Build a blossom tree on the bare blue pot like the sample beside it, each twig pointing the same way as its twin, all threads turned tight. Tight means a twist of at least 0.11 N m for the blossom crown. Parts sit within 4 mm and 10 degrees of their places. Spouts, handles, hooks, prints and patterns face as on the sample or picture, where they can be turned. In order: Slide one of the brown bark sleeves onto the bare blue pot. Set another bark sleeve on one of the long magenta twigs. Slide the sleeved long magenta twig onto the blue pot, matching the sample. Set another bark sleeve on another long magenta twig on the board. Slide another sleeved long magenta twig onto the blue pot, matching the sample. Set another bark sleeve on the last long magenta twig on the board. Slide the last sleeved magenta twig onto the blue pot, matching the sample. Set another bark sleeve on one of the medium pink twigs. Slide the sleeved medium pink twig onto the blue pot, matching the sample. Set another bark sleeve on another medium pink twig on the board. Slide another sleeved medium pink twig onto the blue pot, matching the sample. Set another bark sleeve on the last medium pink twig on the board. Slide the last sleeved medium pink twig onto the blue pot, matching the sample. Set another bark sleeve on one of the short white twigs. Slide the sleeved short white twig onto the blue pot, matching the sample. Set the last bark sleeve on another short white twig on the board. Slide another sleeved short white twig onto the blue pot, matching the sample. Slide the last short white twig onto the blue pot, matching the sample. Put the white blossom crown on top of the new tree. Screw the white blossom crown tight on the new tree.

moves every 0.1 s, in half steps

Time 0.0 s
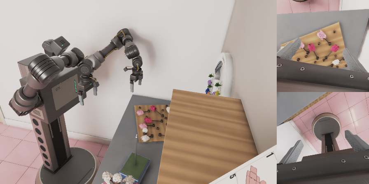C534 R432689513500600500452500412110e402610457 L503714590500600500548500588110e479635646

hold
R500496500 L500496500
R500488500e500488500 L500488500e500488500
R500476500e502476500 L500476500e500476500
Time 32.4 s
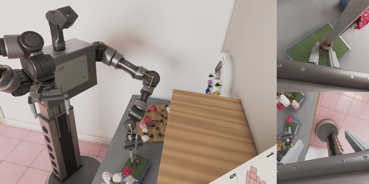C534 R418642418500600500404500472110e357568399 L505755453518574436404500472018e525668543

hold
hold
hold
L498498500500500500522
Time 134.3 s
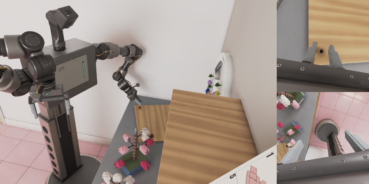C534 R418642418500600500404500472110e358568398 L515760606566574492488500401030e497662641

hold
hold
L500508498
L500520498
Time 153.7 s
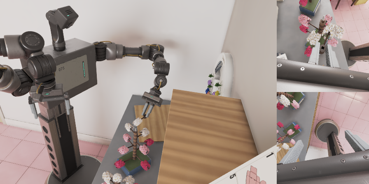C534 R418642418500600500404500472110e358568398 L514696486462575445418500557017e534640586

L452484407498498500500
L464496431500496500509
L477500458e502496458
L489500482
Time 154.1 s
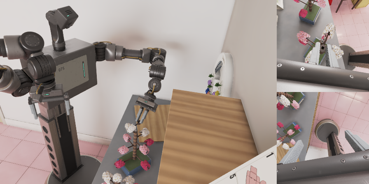C534 R418642417500600500404500472110e358568398 L507694471463575445417500555016e536640572

hold
hold
hold
hold
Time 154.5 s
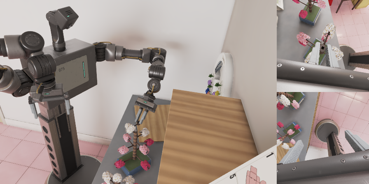C534 R418642418500600500404500472110e357569399 L506694470463575444417500555016e536640571

hold
hold
hold
L497500495493502504500
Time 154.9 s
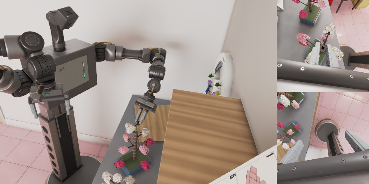C534 R418642418500600500404500472110e357569399 L506694470463574444417500555016e536640571

L491500488484506510500
L487502481477510516500
L484504479474510519500
L487510483478508518500
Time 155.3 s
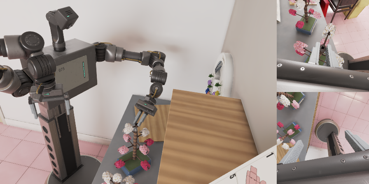C534 R418642418500600500404500472110e357569399 L503695466452560436420500560016e535647573

L491514488484506512500
L496516493
L497520497
L498520499
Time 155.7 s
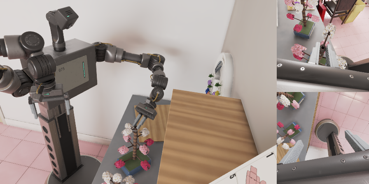C534 R418642418500600500404500472110e357569399 L502698465448555435422500562016e534652574

L498522500
L500522502
L500520502
L500518500
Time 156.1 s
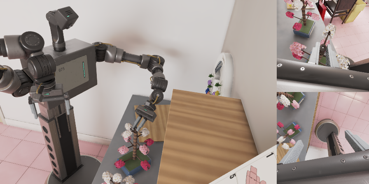C534 R418642418500600500404500472110e357569399 L502702465448555434422500562017e534655574

L500518500500500500496
L500512500500500500509
L500508502502500500509
hold
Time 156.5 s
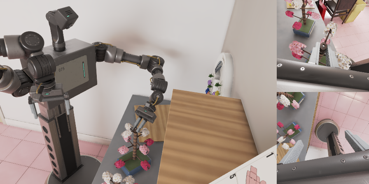C534 R418642418500600500404500472110e357569399 L502704465448555434422500562016e534656574

hold
hold
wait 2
L500500500500500500513
hold
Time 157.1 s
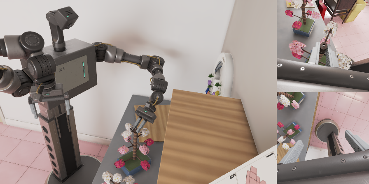C534 R418642418500600500404500472110e357569399 L502704465448555435422500562016e534656573

hold
hold
hold
hold
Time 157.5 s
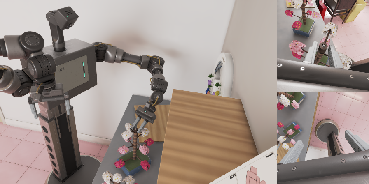C534 R418642418500600500404500472110e357569399 L502704465448555435422500562029e534656573

hold
hold
hold
hold
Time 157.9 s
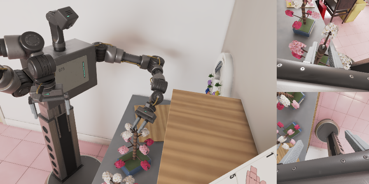C534 R418642418500600500404500472110e357569399 L503704465448555435422500562029e534656573

L503488505500500500520
L509474512
L518456522
L522446532502498500500
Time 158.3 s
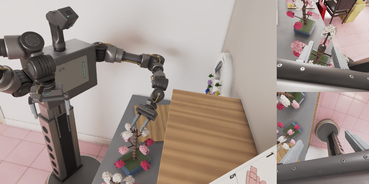C534 R418642418500600500404500472110e357569399 L504699467449555435421500562049e534653576

L521462536505494497500
L517490537509488494500
L517528545516480490500
L520554555523470486500
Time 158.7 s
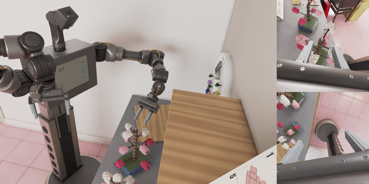C534 R418642418500600500404500472110e357569399 L509696475457562434417500555049e534649584

L521574567529464484500
L522580573533462484500
L524584579535460485500
L522586579538460488500e497502513
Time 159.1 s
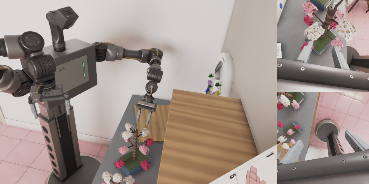C534 R418642418500600500404500472110e357569399 L513713490481579442405500531049e532650591

L522586579539460492500e500502500
L520586580538460495500e500508490
L519588584540460496500
L518586582539460499500
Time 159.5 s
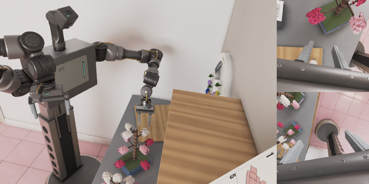C534 R418642418500600500404500472110e358568398 L517730507498593463400499502049e532651591

L518586582539460500500
L514586581538460505500
L513580577536464505500
L510570565531468507500
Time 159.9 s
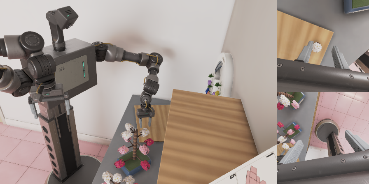C534 R418642418500600500404500472110e358568398 L520748523503599489403500475049e532657586

L505550546522476505500
L501532531514486505500
L501512514507494502500
hold
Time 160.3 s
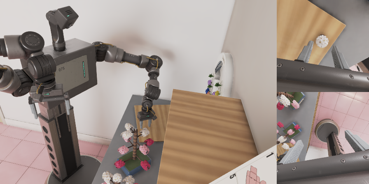C534 R418642418500600500404500472110e358568398 L521755530500600500407500463049e531660584

hold
L500500498
hold
L500500500
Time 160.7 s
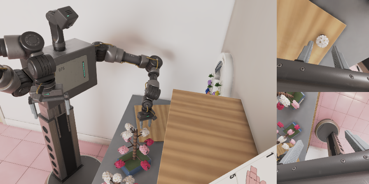C534 R418642418500600500404500472110e358568398 L521755530500600500407500463049e531660584

L500502500
L500510500
L500522500
L499538502
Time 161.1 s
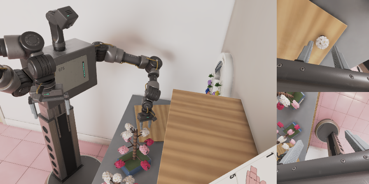C534 R418642418500600500404500472110e358568398 L521759530500600500407500463049e531662583

L500548502500500500495
L500542500
L500530500e497512495
L498516500e500502498
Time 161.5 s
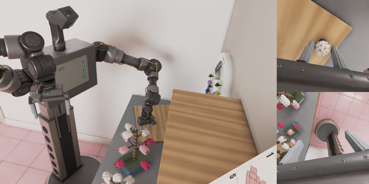C534 R418642418500600500404500472110e358568398 L521766530500600501407500463044e530666582

L498506500
hold
hold
L500500500500500500489
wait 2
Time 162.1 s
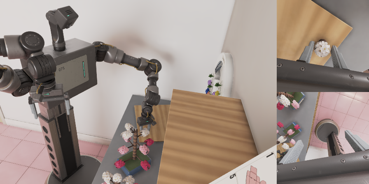C534 R418642418500600500404500472110e358568398 L521767530500600500407500463039e530666582

hold
L500500500500500500494
hold
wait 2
L500484500
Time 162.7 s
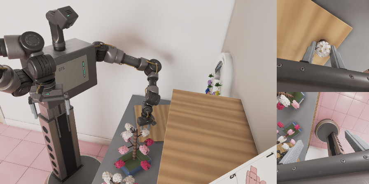C534 R418642418500600500404500472110e358568398 L521767530500600500407500463036e530666582

L500466500500498500500
L499442494500492500500
L496426484500482500500
L493426471500466500500e514462480
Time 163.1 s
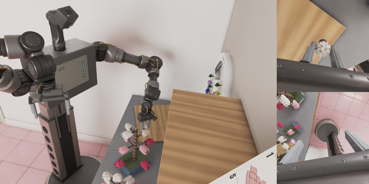C534 R418642418500600500404500472110e358568398 L521754528500600500411500455036e531661583

L490434461500452500500e517450461
L488440453500444500500e517442444
L490444451500442500500e515438443
L488444451500440502500e510440442
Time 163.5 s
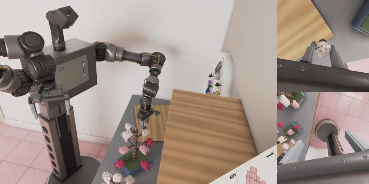C534 R418642418500600500404500472110e358568398 L519742519500600499435500424036e535650573

L488444451500438502500e508434440
L488444453500438500500e503446446
L488444451500440500500e500446449
L488446451500440500500e498446449
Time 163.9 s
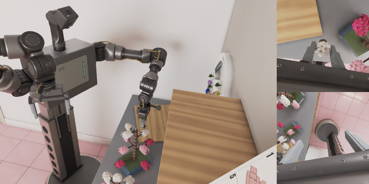C534 R418642418500600500404500472110e358568399 L516731509500600499473500404036e535638562

L488448451502438500500e495442446
L488448451500438500500e489446447
L488448451500440500500e488452453
L486450454500440502500e487454458
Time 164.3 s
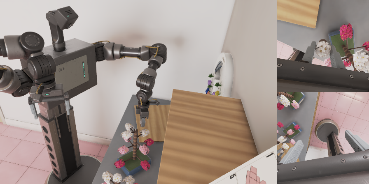C534 R418642417500600500404500472110e358568398 L514720499500600500515500401036e534627552

L488450451500438502500e485448458
L488452451500440500500
L488452451500440500500e479458456
L488454451500440500500e477452458
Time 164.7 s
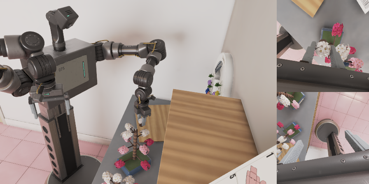C534 R418642418500600500404500472110e358568398 L511710489500600500556500417036e530618543

L488454451500440500500
L488456453500440500500
L488460453500440500500e474462461
L488462451500440500500e471462460
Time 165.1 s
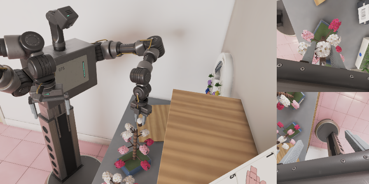C534 R418642418500600500404500472110e358568398 L509701479500600500585500447036e525610535

L488462451500440500500e474474463
L488464453500440500500e475478465
L488466453500440500500e470470464
L489472455498444500500e473478466
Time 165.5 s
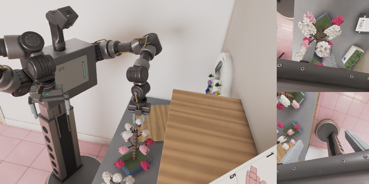C534 R418642418500600500404500472110e358568398 L507694470500600500599500488036e520604527

L490478461498450500500
L493486473500464500500
L496492483500476500500
hold
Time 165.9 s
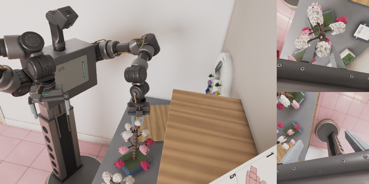C534 R418642418500600500404500472110e358568398 L505692464500600500599500511036e516603522

hold
L500500500500500500500
hold
hold
L495504505
